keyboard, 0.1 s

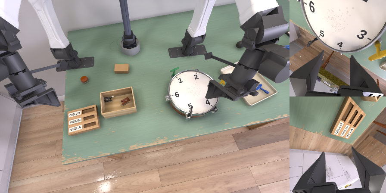R -368 493 229, 8 87 -48, 80 -34 -49, 75. L 242 501 245, -20 88 -43, 88 36 32, 75. Camera 612, -4 90 44, 100 4 0

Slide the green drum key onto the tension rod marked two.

-
